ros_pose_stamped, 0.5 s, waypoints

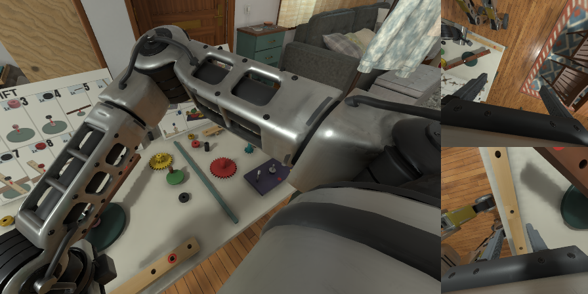R 290 51 64, 1 0 -100, 99 -17 1, 48. L 340 406 547, 0 0 -100, 0 100 0, 110. Base. Head -45 44. Camera 98 -58 502, 51 -51 -69, -71 -71 0
right_pose: {position: {x: 0.2903, y: 0.0510, z: 0.0641}, orientation: {x: 0.764, y: 0.645, z: 0.003, w: 0.003}}
right_gripper: {position: 0.0484}
left_pose: {position: {x: 0.3396, y: 0.4056, z: 0.5465}, orientation: {x: -0.001, y: 1.000, z: 0.000, w: 0.001}}
left_gripper: {position: 0.1100}
base: {forward: 0.0000, left: 0.0000, turn_left: 0.000}
head: {pan: -0.784, tilt: 0.762}

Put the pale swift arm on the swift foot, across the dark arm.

right_pose: {position: {x: 0.2923, y: 0.0517, z: 0.0343}, orientation: {x: 0.764, y: 0.645, z: 0.003, w: 0.003}}
head: {pan: -0.781, tilt: 0.762}
